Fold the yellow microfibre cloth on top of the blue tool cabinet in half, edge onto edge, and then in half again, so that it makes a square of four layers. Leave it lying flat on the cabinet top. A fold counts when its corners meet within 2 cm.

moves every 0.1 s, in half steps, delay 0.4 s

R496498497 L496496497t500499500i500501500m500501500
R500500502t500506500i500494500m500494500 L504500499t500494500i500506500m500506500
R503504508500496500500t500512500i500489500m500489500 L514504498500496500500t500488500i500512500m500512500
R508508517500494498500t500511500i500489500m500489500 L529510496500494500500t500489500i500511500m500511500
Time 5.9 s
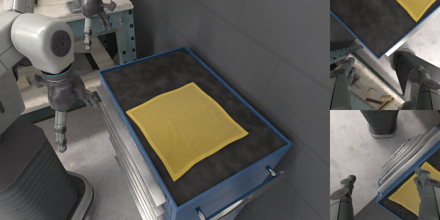C548 R445610341500600500528500596126t500425646i512574647m488574647e388568266 L440605438500600500472500404126t500575645i512426647m488426647e365566493

R511512526502492498500t500509499i500490499m500490499 L541516493500492498500t500491500i500511500m500511500
R514516532502488498500t500507500i500489500m500489500 L553520493500488498500t500493500i500511500m500511500
R517520537500484498500t500506500i500489500m500489500 L564522492500484500500t500494500i500511500m500511500
R521520539500482498500t500506500i500488500m500488500e525510538 L570522491500482500500t500494500i500511500m500511500
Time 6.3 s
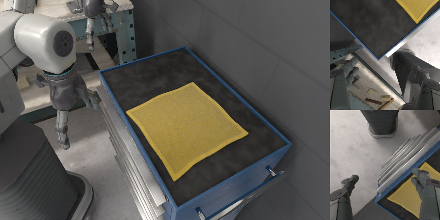C548 R447611343500600500525500597110t500436646i512563647m488563647e389568267 L444607438500600500475500403110t500564646i512437647m488437647e368564492

R521520543502480498500t500506500i500489500m500489500 L572524489500482498500t500494500i500511500m500511500e568490477
R521518543503480496500t500507500i500489500m500489500 L572522489500480498500t500493500i500511500m500511500e569500479
R519518543503480496500t500508500i500488500m500488500 L572524491498478498500t500492500i500511500m500511500
R521518541503480496500t500509500i500489500m500489500 L572524491500478498500t500491500i500512500m500512500e566500470
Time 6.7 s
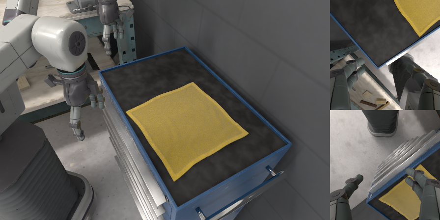C548 R450615350501600500516500599092t500443646i512552647m488552647e393570271 L456611437499600500484500401091t500557646i512449647m488449647e375562489

R521518541503480496500t500509500i500495500m500495500 L572522489500480498500t500491500i500505500m500505500e570508473
R521518541501478496500t500509500i500496500m500496500 L572522489500478498500t500491500i500505500m500505500e570510471
R519518543501478496500t500509500 L572522491500478498500t500491500e568516471
R519518543503476496500t500503499i500496499m500496499 L572522491500478498500t500498499i500504499m500504499e569518469
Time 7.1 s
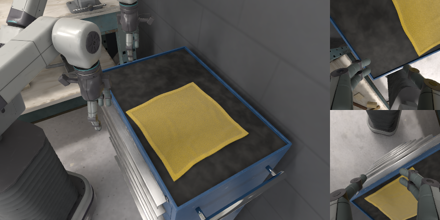C548 R456620360502600502501498600069t500452646i512538647m488538647e398573279 L472617435500600500499500400070t500548646i512462647m488462647e389560484

R521520543503476496500t500513498i500488498m500488498 L572526491500476498500t500487497i500512497m500512497e567518464
R521520541501478496500t500504500i500499500m500499500 L570524491498476498500t500495500i500501500m500501500e565524464
R519522541501478496500t500510498i500495499m500495499 L570524491498478498500t500491499i500504500m500504500e565530464
R519526541501476496500t500498501i500505501m500505501 L572528491500476498500t500502501i500495501m500495501e569538463
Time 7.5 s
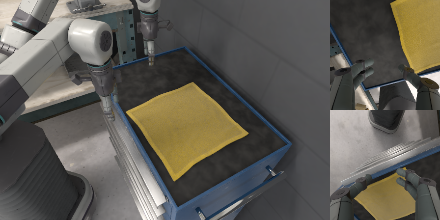C548 R461625370504600503484498599053t500462646i512533647m488533647e402576288 L489623433500600500515500401053t500538646i512468647m488468647e403562478

R521524539501476496500 L570528489500476498500e566538458
R519528539501476496500i500505501m500505501 L566532490500476500500e564546458
R517532539503476494500t500498500 L566534492500476498500e562550458
R516532532501478494500 L557534493500478498500e554550461
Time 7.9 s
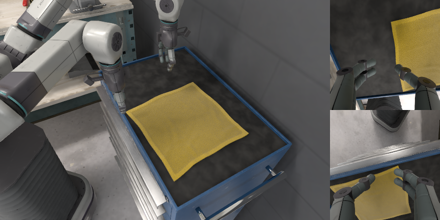C548 R466630379505600505467497594039t500471644i512527646m488527646e406581297 L505629432500600500533500406039t500529645i512473646m488473646e416567471

R513532526501482496500 L545532494500482498500e545546464
R507526521500488498500 L533528494500488498500
R504520513 L521520495
R499512506 L508510497
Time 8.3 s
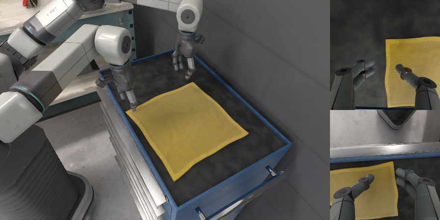C548 R471637388507600506450498587047t500467646i512532647m488532647e408586306 L521637430500600500550500413046t500532645i512469646m488469646e429576462

hold
hold
hold
hold
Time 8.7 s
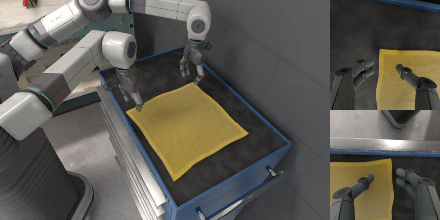C548 R473643392508599507444499583048t500467645i512532647m488532647e409590311 L528644429500600500556500417046t500533645i512469646m488469646e436582457

hold
L496496497
R494496497 L494494497
R494494497
L494494499
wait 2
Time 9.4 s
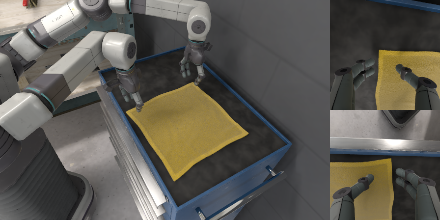C548 R473644392508599507444499583048t500467645i512532647m488532647e409591311 L528644429500600500556500417046t500533645i512469646m488469646e436583456

R496520497 L498518500
R496542499 L500540500
R496544499 L502544502
R496534499e504514503 L502532502
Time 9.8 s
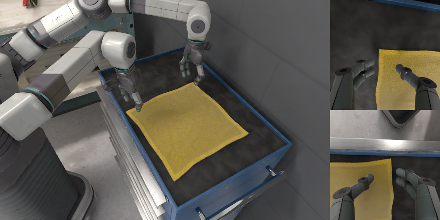C548 R473643392508599507444499583048t500467645i512532647m488532647e409591311 L528643429500600500556500417046t500533645i512469646m488469646e436582457

R496524497 L498522500
R496514497 L496512499
L494506499
L496506499
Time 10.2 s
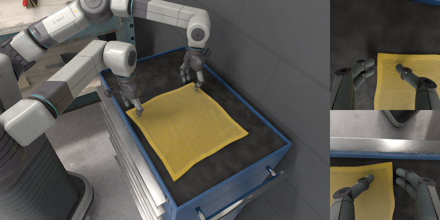C548 R473652393508599507444499583048t500467645i512532647m488532647e411594310 L529652430500600500556500417046t500533645i512469646m488469646e437586457

Lm500499500
Li500499500
Rt500502501i500498500m500497500 Lt500498500i500502500m500502500
R497504496t500502500 L498504498t500497500
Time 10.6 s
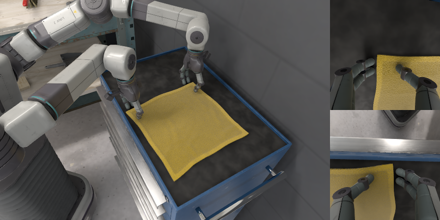C548 R473653392508599507444499583048t500467645i512532647m488532647e411594310 L529653430501600499556499417046t500532645i512469646m488469646e438586458

R499502494t500506499i500495499m500495499 L499502496t500493499i500506499m500505499
R501502494t500511497i500491498m500492498 L499502496t500489498i500509499m500509499
R501502494t500511498i500491499m500492498 L499502496t500486497i500511498m500511498
R499500494502500500500t500512497i500490498m500490498 L499500496t500488497i500510498m500510498
R499500494t500510498i500491498m500492498 L499500496t500490498i500508498m500508498
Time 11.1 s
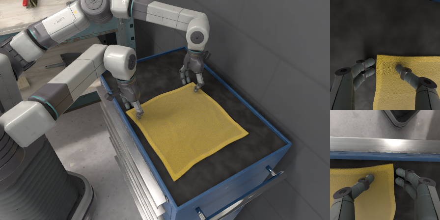C548 R473653392508599507444499583045t500468645i512531646m488530647e411595310 L529654429501600499556499417044t500531645i512470646m488470646e438586457

R499500492t500508499i500492499m500492499 L499498494t500493499i500507499m500507499
R499498492t500506499i500494499m500494499 L499496494t500494499i500506499m500506499
R499496494t500505500i500494500m500494500 L499496494t500495500i500505500m500505500
R499496494t500505499i500494499m500495499 L499496494t500496500i500504500m500505500
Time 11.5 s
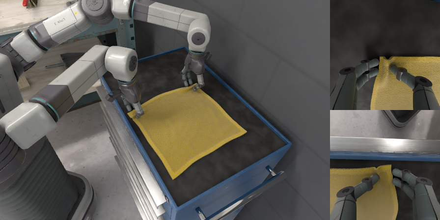C548 R474654391508599507444499583025t500479643i512523645m488521645e411595309 L530654428501600499556499417021t500518642i512481645m488480644e438587456

R501498494502500500500t500505499m500495499 L499496494t500496500i500504500m500505500
R501498492t500506499i500494499m500495499 L499498494t500496499i500505499m500505499
R501498492m500495499 L501498494498500500500t500495499i500505499m500505499
R501498492i500493498 L501498494i500505499m500505499
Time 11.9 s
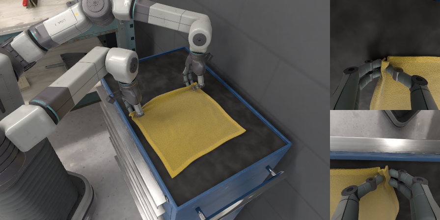C548 R474654390508599507444498583010t500487641i512515644m488514644e411595308 L531654427500600500556499417006t500510641i512488643m488487643e439587455

R501498492502502502500t500506498i500491498m500495499 L501498494t500495499i500505499m500506499
R501500492 L501498492t500494498i500506498
R501500492500500500500m500494499 Li500507498m500507498
R501500492t500506498i500490497 L499498494t500493498
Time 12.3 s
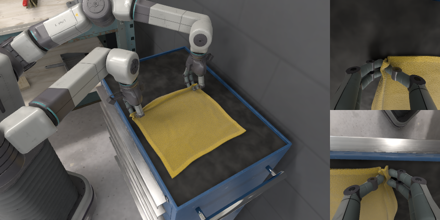C548 R475654389508599508444498583006t500490642i512515645m488511644e411595307 L531654426500600499556499417002t500509642i512490644m488490644e440587454

Rt500506498m500493498
Ri500492497 Lt500492497m500507498
Rt500507498 Li500508497m500508497
Ri500491497
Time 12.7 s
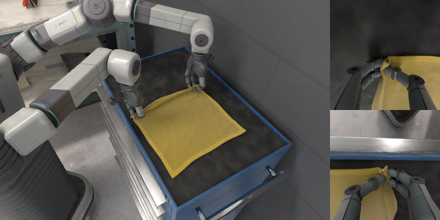C548 R476654388507599509445496583003t500491642i512513645m488510645e411596306 L532654425500600499556499417001t500508642i512490645m488490645e440588453

Rm500493497
R498496498t500507497 L496496499
R496482499502500498500m500492497 L496482501
R494464503506500499500i500491497 L494464503
R487446510508500497500e494482497 L489444511
R480436517510500497500t500504499i500494498m500495499e494478501 L481434520500500498500m500508497
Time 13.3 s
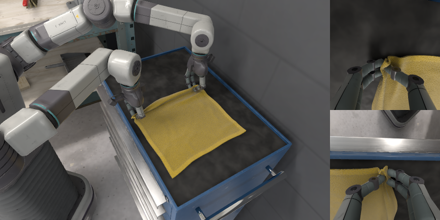C548 R476654387507599509445497583002t500492643i512512646m488510645e411596306 L532654425500600499556499417001t500508643i512491645m488490645e440588452

R474436527510500497500t500500501i500497499m500498500e493478507 L474436531
R473444535508500497500t500501500i500496499 L471442537
R468452540508500497500m500497499 L468450542502500498500
R468456542508500499500t500503499 L468456544t500492496
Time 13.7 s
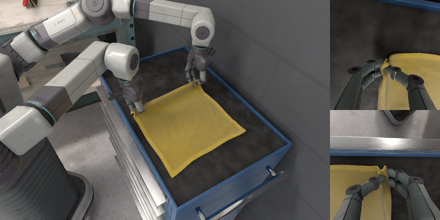C548 R475646389508599513445494583002t500492643i512511646m488510645e411593305 L531646427501600499556499417000t500508643i512491645m488490645e439585453

R466458544506500499500i500496499 L466458546502500498500m500508497
R464464546506500499500m500497499 L464462546502500498500
R467472540506500499500 L466470542502500498500
R473476533i500496498e493490525 L472476533
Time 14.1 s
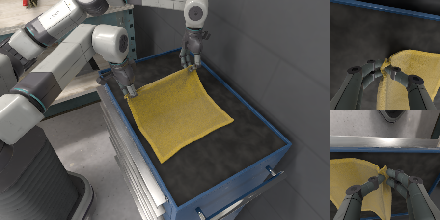C548 R469634398510597520445489583003t500490644i512511646m488509646e409588306 L525634435502600499556498417000t500508643i512491645m488490645e433579460

R486486516502500498500 L484486516
R494494503
L498498498502500500500
Ri500496499
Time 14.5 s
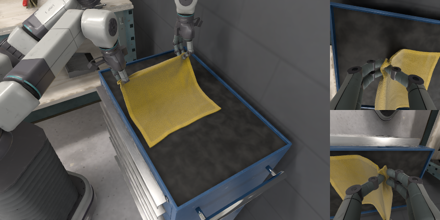C548 R462627407511597524444486582003t500490644i512511646m488509646e408586310 L519627445504600500556498417000t500508643i512491645m488490645e425575468

hold
hold
Rt500504499
Rm500497499
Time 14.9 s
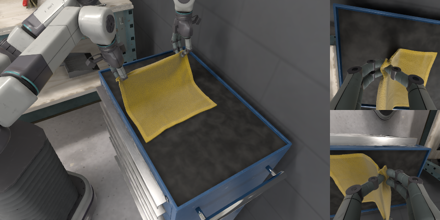C548 R462627409511596524444486582003t500490644i512511646m488509646e407584311 L518627446503600501555499417000t500508643i512491645m488490645e424575470

hold
Ri500495498
hold
R499496492 L499494492503500496500
R507494479498500502500 L503490478505500491500
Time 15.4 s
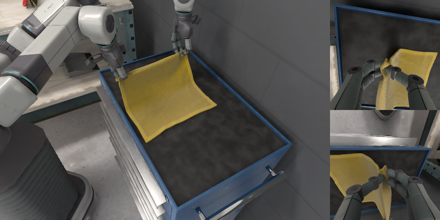C548 R462627409511596524444486582002t500490645i512511646m488509646e407584311 L518627447503600501555499417000t500508643i512491645m488490645e424575470

R515498464496498503500 L509494459510500485500
R521510448496498503500 L518508442515500478500
R528528437491500505500 L525524433517500476500e516494470
R533542434483500508500 L527540429517498476500e530512470
R535552436479498509500 L530552427515498478500e538528471
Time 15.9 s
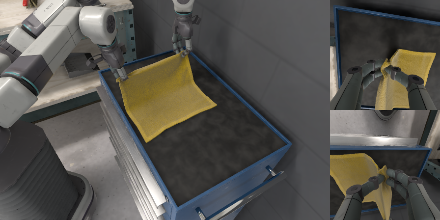C548 R463626406510597523444486582002t500490645i512511646m488509646e407584310 L519626444508600504555499417000t500508643i512491645m488490645e423572468

R534558438479498507500 L531556430513500481500e547540466
R532554438483500506500m500497499 L529552433510500485500e547544462
R528546443485500504500 L524544439507500491500i500508497e542540459
R522534453490500503500 L521534450503500494500e533536466
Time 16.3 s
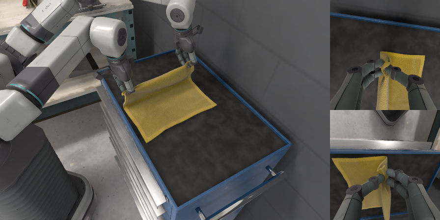C548 R469632394506598516444490582002t500490645i512511646m488509646e409587307 L524631431523596515556500417000t500508643i512491645m488491645e426572464

R512522467494500501500m500497499 L515520466e526530473
R505514480 L507514481t500491496m500508497e519522478
R501504490498500500500 Le510512487
R499498496t500505498
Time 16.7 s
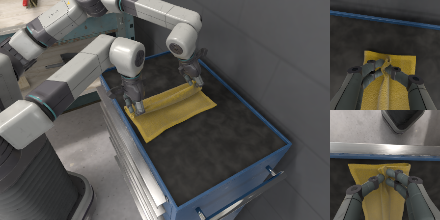C548 R478646380501600502444498583002t500490645i512510646m488508646e411593308 L533644416533592523556501417000t500508643i512491645m488491645e436581455

hold
hold
hold
R502498488
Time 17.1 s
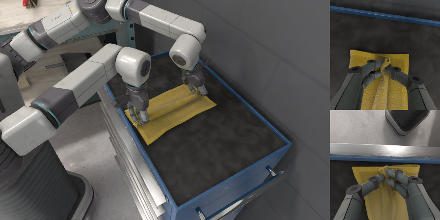C548 R479648377500600500444500583002t500490645i512510646m488508646e411594307 L535647412533591523556500417000t500508643i512491645m488491645e438583453

R509500479 L499498496
R511500475 L504498486
R511500477 L509498479
R506498485t500502499i500498499m500499500 L506498485t500495498i500505498m500505498
